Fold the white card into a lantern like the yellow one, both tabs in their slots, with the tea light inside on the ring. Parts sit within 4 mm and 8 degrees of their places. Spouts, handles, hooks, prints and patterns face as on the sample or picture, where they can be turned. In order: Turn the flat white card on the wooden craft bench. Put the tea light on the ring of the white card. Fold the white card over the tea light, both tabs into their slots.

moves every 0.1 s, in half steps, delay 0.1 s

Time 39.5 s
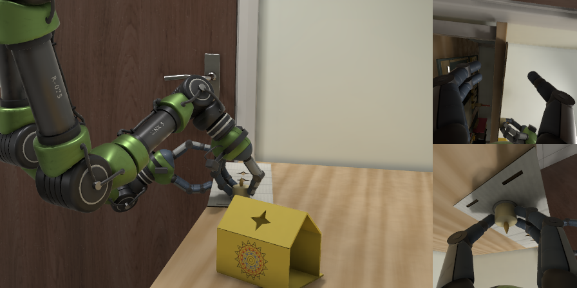C513 R519610631521591535414500551030t500477645i512523646m488524646e443585554 L499617701600500505500400500073t500546646i512455647m488456647e397589640

Lt500489500i500512500m500512500
Lt500488500i500512500m500512500
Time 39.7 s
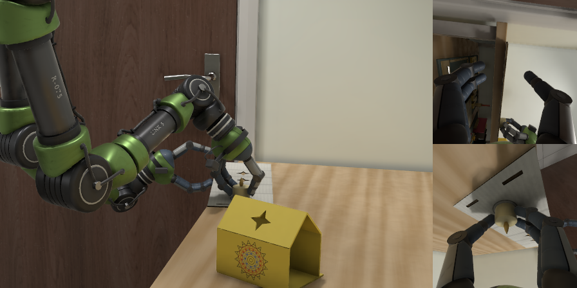C513 R519610631521591535414500551030t500477645i512523646m488524646e443585554 L499617701600500505500400500060t500539646i512462647m488463647e397589640

Lt500488500i500512500m500512500
Lt500488500i500512500m500512500
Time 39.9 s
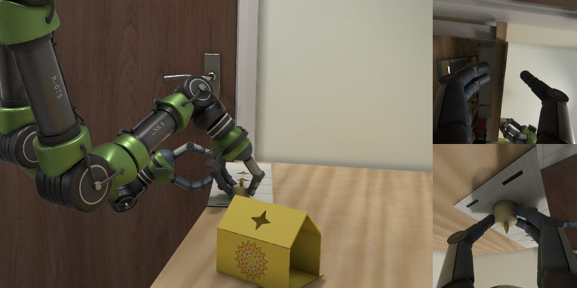C513 R519610631521591535414500551030t500477645i512523646m488524646e443585554 L499617701600500505500400500045t500532646i512469647m488470647e397589640

Lt500497499i500503499m500502499
Lt500493498i500506499m500506499
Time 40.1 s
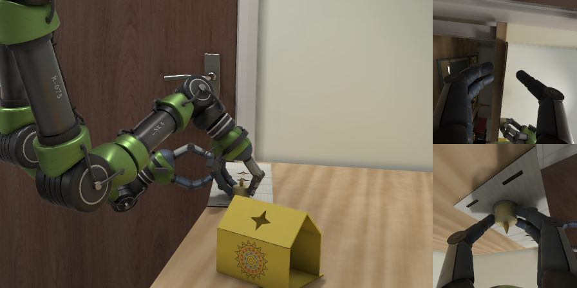C513 R519610631521591535414500551030t500477645i512523646m488524646e443585554 L499617701600500505500400500035t500527645i512474647m488475646e397589640

Lt500498500i500501500m500501500
Rt500511497m500489497 Lt500493499i500505499m500505499
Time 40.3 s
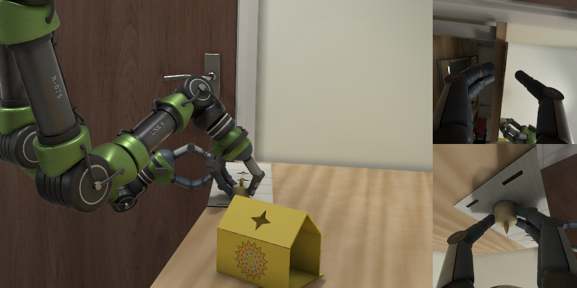C513 R519610631521591535414500551030t500477645i512523646m488524646e443585554 L499617701600500505500400500031t500524645i512476646m488477646e397589640

Lt500498500i500503500m500502500
Lt500497499i500503499m500503499
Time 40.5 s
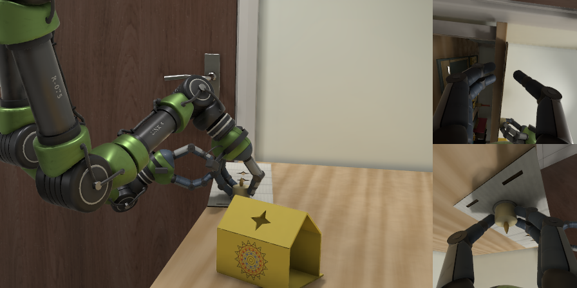C513 R519610631521591535414500551030t500477645i512523646m488524646e443585554 L499617701600500505500400500026t500522645i512478646m488479646e397589640

Rt500506499i500495499m500494499 Lt500501501i500501501m500500501
Rt500501500i500500501m500500501 Lt500497500i500502500m500502500
Rt500499500i500502500m500502500 Lt500493498i500505499m500505499
